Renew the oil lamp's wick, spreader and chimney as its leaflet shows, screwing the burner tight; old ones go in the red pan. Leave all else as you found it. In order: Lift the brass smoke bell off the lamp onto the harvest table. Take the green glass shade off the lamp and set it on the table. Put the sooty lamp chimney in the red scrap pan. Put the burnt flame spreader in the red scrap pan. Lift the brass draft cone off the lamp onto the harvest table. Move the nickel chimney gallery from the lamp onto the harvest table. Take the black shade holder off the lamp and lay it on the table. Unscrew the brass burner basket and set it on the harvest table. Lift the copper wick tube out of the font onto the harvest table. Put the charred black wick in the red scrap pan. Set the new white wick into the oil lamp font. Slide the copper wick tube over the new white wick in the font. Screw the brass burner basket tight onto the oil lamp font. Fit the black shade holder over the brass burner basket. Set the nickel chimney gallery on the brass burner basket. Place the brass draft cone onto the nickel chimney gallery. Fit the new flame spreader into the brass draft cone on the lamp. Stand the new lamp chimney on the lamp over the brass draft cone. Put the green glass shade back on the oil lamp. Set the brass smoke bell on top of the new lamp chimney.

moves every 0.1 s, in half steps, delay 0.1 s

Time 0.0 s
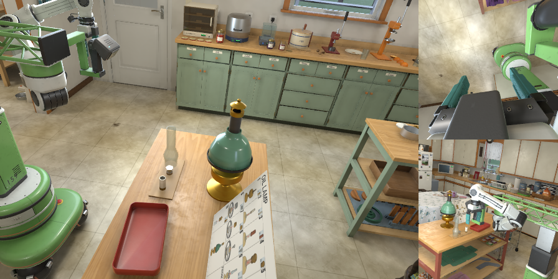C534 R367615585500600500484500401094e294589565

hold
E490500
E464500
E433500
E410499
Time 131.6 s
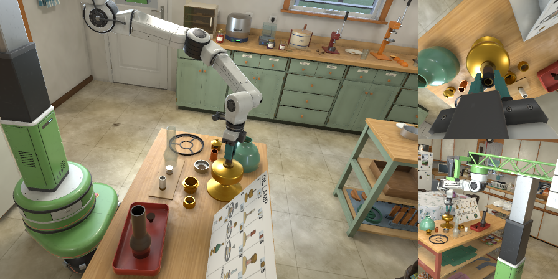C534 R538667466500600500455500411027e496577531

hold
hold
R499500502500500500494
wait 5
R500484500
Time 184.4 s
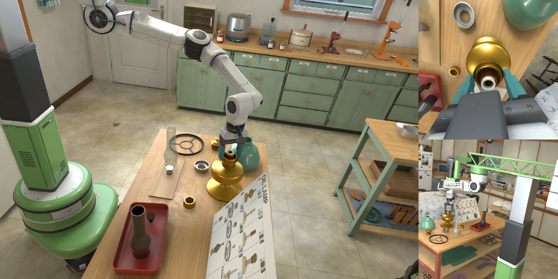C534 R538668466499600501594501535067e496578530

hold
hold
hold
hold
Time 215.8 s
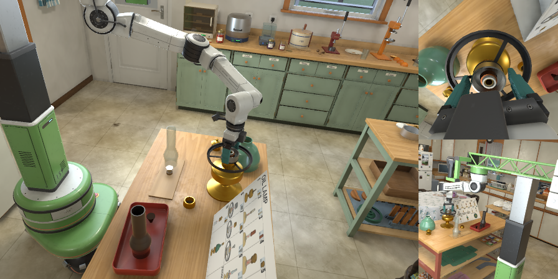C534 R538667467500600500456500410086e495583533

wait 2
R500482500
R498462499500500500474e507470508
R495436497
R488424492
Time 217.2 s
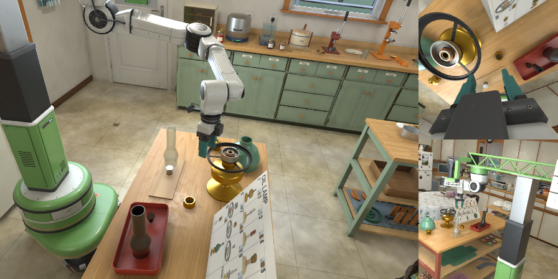C534 R511652448500600500456500410060e497572527

R465600476
R475606483e482558469
R483608489e479558470
R488606492e476560472
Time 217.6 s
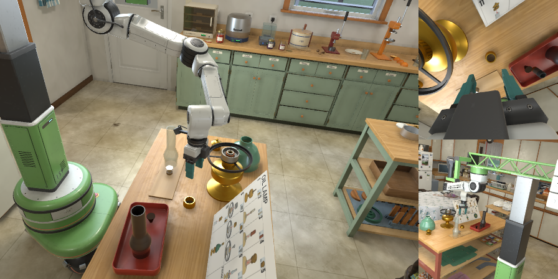C534 R503673443500600500456500410060e494585519

R491604496e473560473
R496594498
R498570499
R498544499
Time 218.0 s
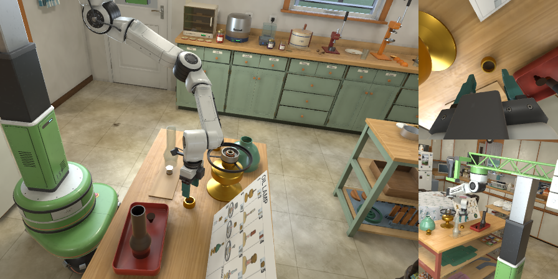C534 R501696441500600500456500410060e488598513

R500520500
hold
hold
hold
hold
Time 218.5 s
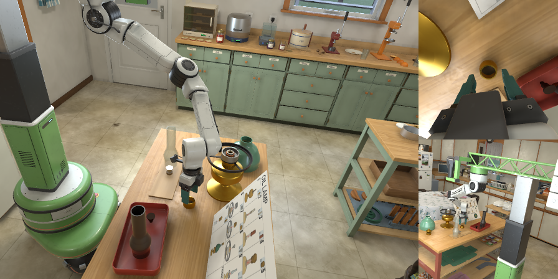C534 R501702441500600500456500410060e486602511

R500504500
R500512500
R500522500
R498526499
R500522500
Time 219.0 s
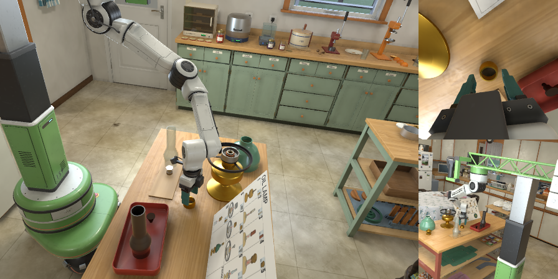C534 R501704441500600500455500410060e485604510

R500514500
R500508500
hold
hold
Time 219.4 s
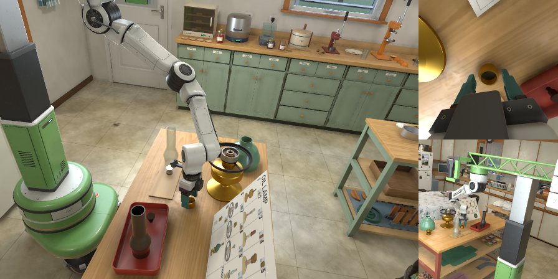C534 R501708441500600500455500410060e483606509

R500498500500500500478
hold
hold
hold
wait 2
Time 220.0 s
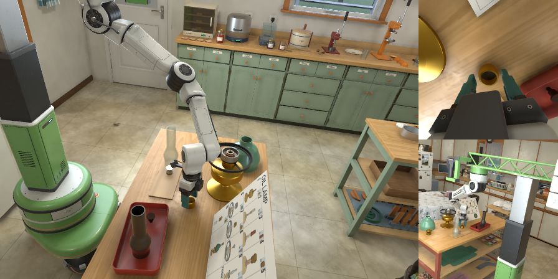C534 R501708441500600500455500410054e483606509

hold
hold
hold
R500498500500500500492
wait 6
R500486500
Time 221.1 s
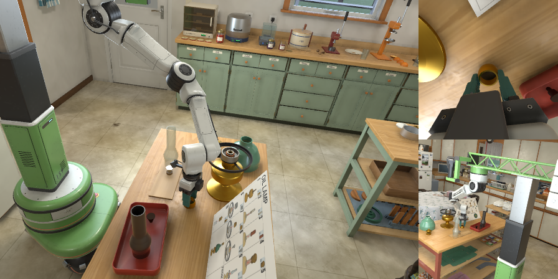C534 R501708441500600500455500410043e483606509

R500466500e517476511
R500438500e527458518
R501414503e531448527
R503400504e532440531
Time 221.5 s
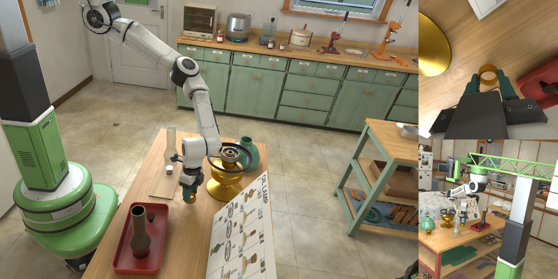C534 R501698441500600500455500410043e486601511

R506398505e529440528
R510396507e525440530
R515398510e523442527
R522400515e519442529
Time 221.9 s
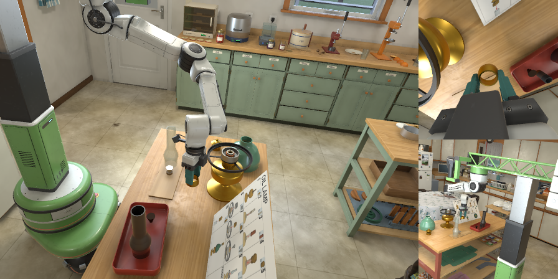C534 R503676443500600500455500410043e493588518

R528402520e516444530
R538410527e514446536
R550422534
R566442543
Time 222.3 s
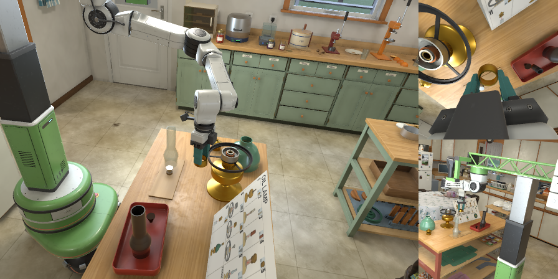C534 R510656448500600500455500410043e497576525

R576464553
R583486558
R584500557e500500522
R575516552e498504517
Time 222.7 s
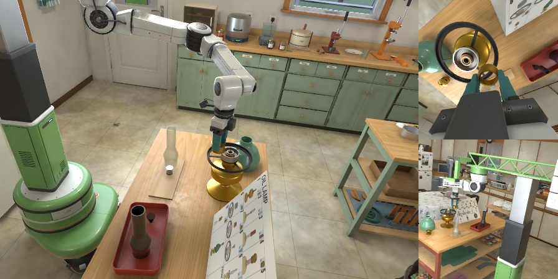C534 R527650459499600500455500410043e497572533

R563526544
R537532525
R513530509
R502520501
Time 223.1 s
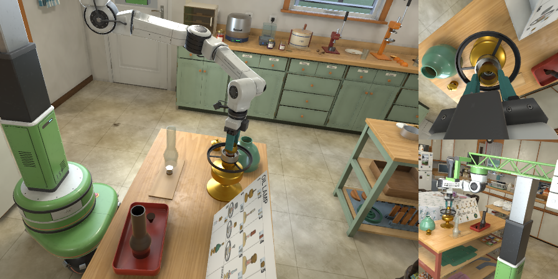C534 R538655467499600500455500410043e497575535

R500506500
hold
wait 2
R500502500
R500506500
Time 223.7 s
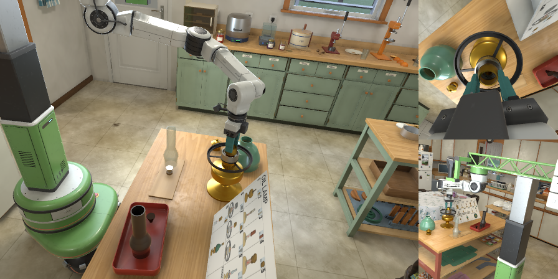C534 R538657467500600500455500410043e497576535

R498508499500502500500
R498508499
R500508500
R500508500
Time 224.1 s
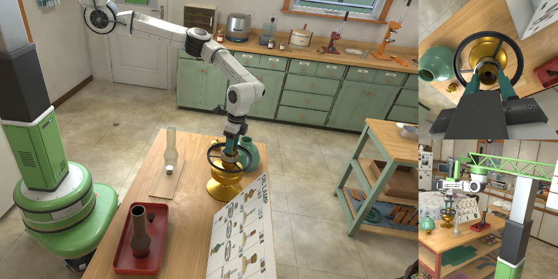C534 R538659466500600500455500411043e496577534

R500508500
R500508500
R499508502
R499506502
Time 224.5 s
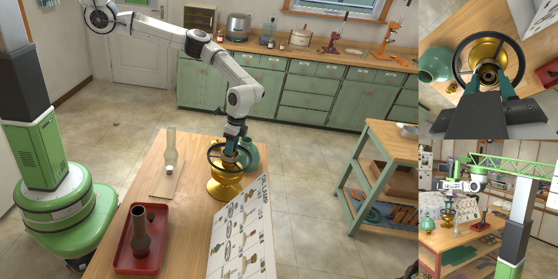C534 R538661467500600500455500411043e496579534

R500504500
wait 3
R498500499500500500517
hold
hold
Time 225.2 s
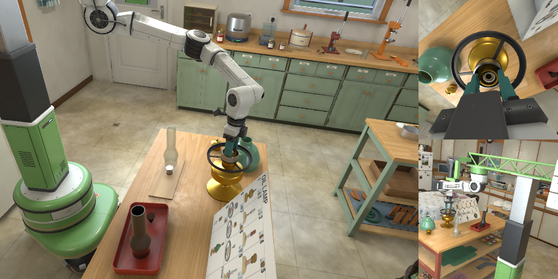C534 R538662467500600500455500411043e496579534

hold
hold
hold
hold
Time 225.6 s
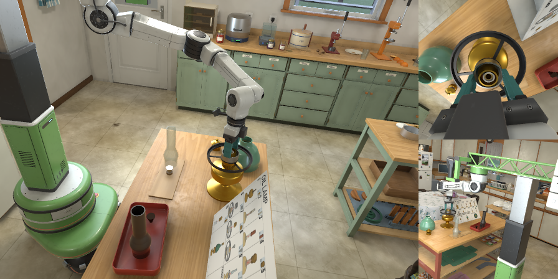C534 R538662466500600500455500411060e496579533

hold
R500484500
R497468501500498500485
R484462497501486498500
R467466490503474495500e505466513
